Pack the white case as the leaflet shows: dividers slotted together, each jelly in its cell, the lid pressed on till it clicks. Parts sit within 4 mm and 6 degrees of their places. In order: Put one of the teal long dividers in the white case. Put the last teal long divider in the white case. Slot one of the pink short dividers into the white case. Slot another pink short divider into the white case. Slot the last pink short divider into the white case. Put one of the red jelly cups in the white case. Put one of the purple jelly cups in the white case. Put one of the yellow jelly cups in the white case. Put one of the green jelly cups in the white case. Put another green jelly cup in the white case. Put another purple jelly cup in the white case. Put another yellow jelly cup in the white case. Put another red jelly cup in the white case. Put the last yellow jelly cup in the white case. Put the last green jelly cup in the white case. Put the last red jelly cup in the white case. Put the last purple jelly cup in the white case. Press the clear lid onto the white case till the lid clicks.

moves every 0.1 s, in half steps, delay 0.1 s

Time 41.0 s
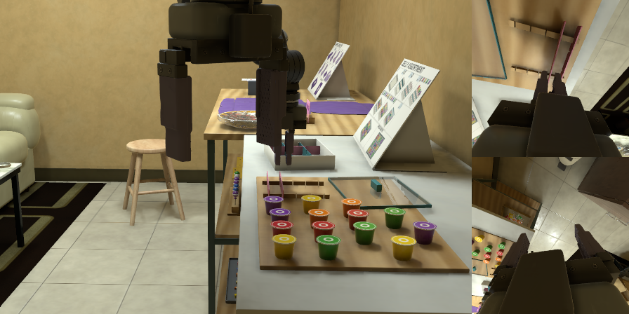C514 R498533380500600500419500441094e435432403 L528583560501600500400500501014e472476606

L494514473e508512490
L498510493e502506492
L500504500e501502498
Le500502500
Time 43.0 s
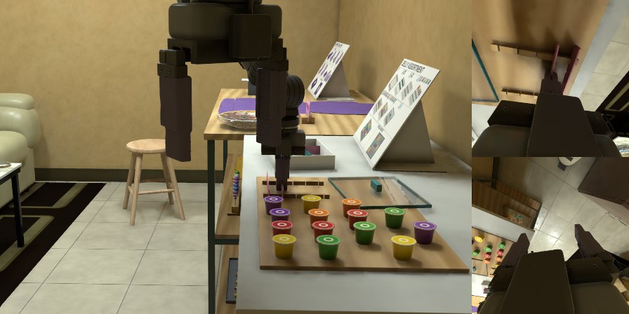C514 R497533380500600500419500441094e435432403 L527596553500600500400500504001e479483603

hold
L500472500
L501442503
L505430516501498498500e462468513
L507430530500494500500e454468504
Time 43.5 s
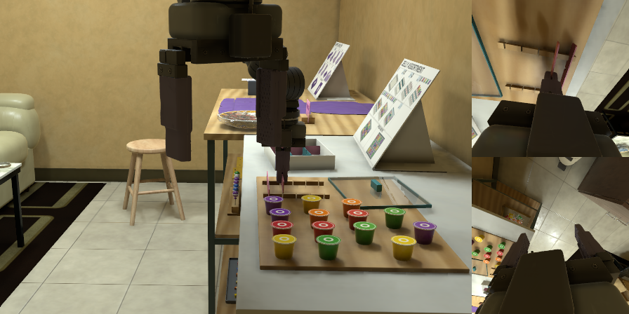C514 R498533380500600500419500441094e435432403 L527591553500600500400500504001e476480604

L507456536500482500500e455478489
L511486537500468500500e462494475
L513500544500464500500e468502469
L515500556500464500500e475502473
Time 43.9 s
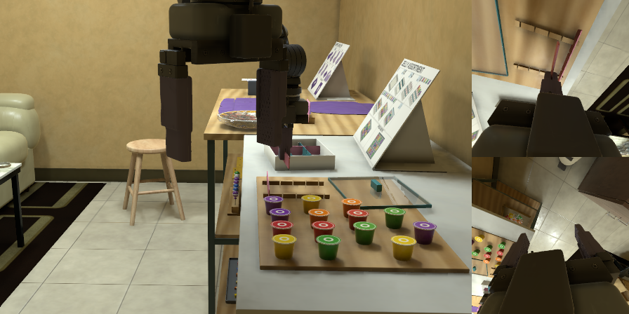C514 R497533380500600500419500441094e435432403 L529579561500600500401500490001e467476602

L515500562500462500500e492498493
L515500562500462500500e501500503
L517500563500464500500e501504496
L516500560500464500500e501508492
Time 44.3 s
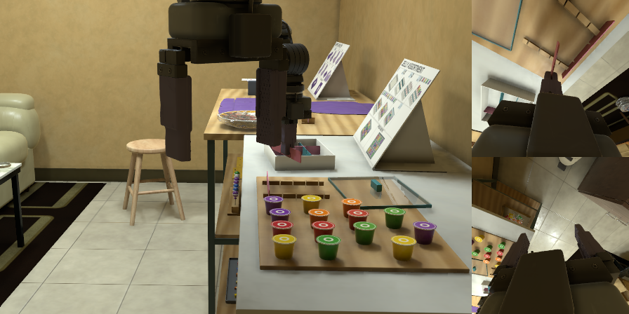C514 R498533380500600500419500441094e435432403 L533580574500600500408500462001e464476599

L515500562500462500500e511500510
L515500562500464500500e517500518
L517500563502464501500e514504509
L517500558500462500500
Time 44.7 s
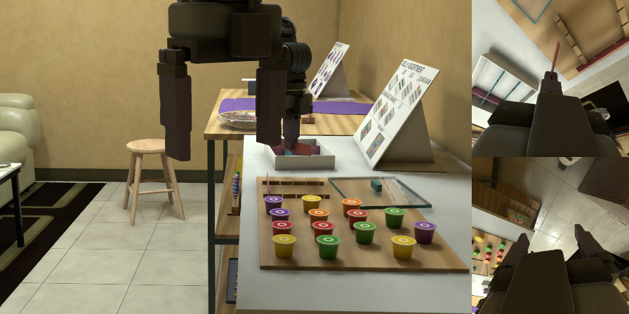C514 R498533380500600500419500441094e435432403 L536579588500600500422500437001e466476600

L517500558500464500500
L515500562500464500500
L517500563500464500500
L516500560500464500500
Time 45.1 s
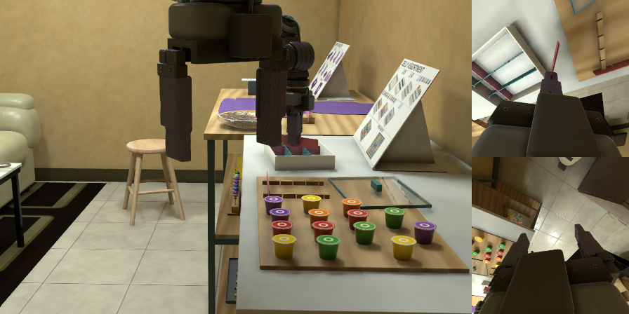C514 R498533380500600500419500441094e435432403 L540580602500600500444500417001e469478601

L515500562500462500500
L515500562500462500500
L516500560502464501500
L516500560502464501500
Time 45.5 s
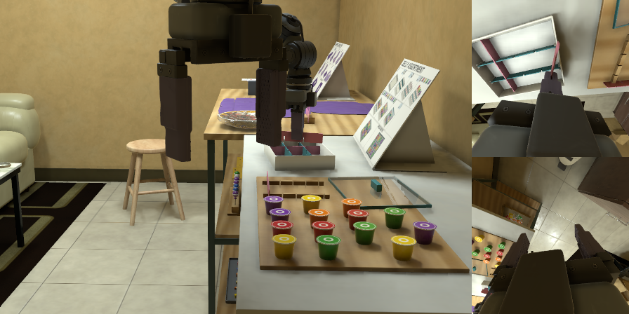C514 R497533380500600500419500441094e435432403 L543580615501600500470500405001e474480602

L516500560500464500500
L516500560500464500500
L514500549500472500500
L510502535500480500500
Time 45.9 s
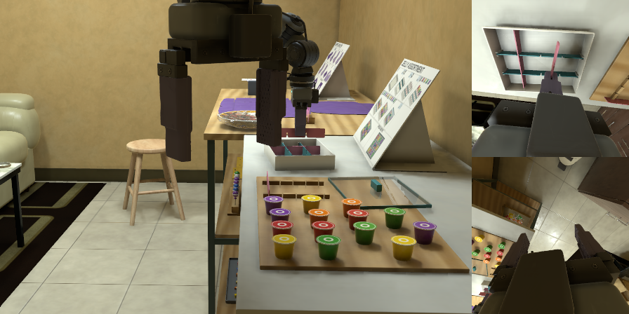C514 R498533380500600500419500441094e435432403 L546580629500600500498500400001e481482605

L505508518500488500500
L503512505
L500512500
L500508500
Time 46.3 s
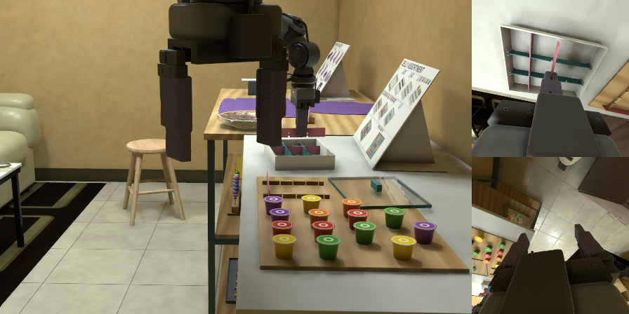C514 R498533380500600500419500441094e435432403 L548581634500600500508500400001e484483606

L500506500
L500506500
hold
hold
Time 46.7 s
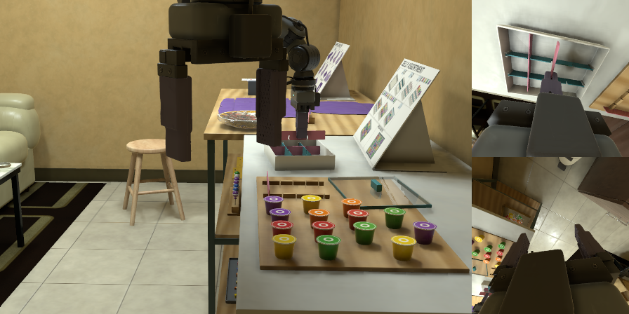C514 R497533380500600500419500441094e435432403 L548583634500600500508500400001e485483606

hold
L500510500501500496500
L500518500501500492500
L498518499500498494500
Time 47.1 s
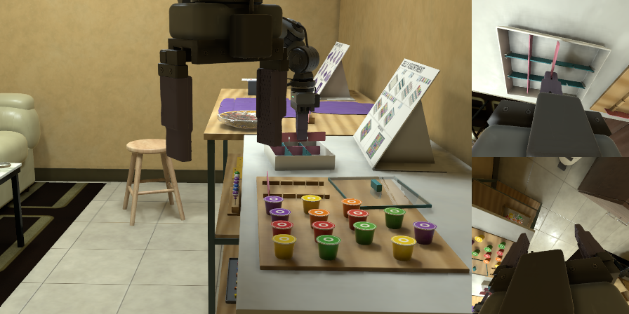C514 R498533380500600500419500441094e435432403 L548584634501600500508500400001e484483605

L500514500
L500508500
L498504499
L496506501501500504500
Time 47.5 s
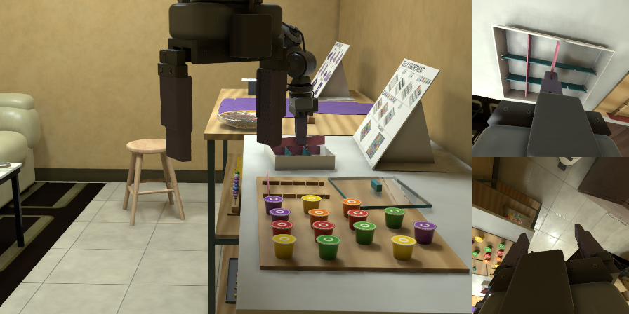C514 R498533380500600500419500441094e435432403 L548587634504600500508500400001e484483604

L498510499500500506500
L500516500
L500520500499500504500
L502524501
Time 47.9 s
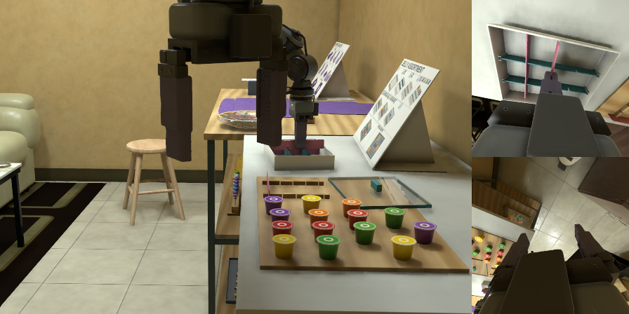C514 R498533380500600500419500441094e435432403 L547590634501600500508500400001e486484605

L502526501
L500524500
L500518500
L500512500
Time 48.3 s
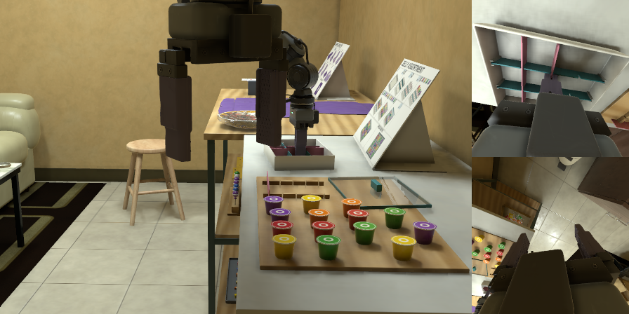C514 R497533380500600500419500441094e435432403 L547595634500600500508500400001e490485605

L500506500
hold
L500500500
hold
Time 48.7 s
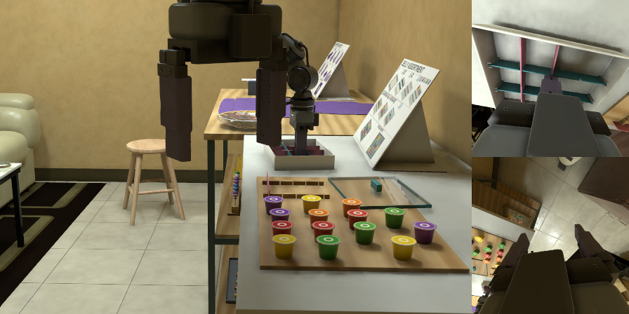C514 R498533380500600500419500441094e435432403 L548597634500600500508500400001e491486605

hold
L500500500500500500513
hold
hold
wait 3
